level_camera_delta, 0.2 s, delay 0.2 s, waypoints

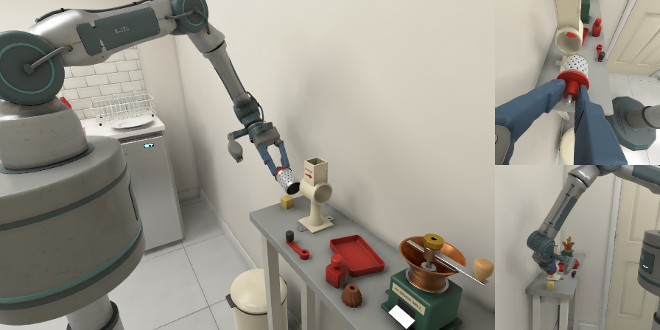R 61 402 881, 34 68 -66, -94 17 -30, 22. Camera 520, -3 39 92, 100 8 0

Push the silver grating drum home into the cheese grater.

R517507494475497484478
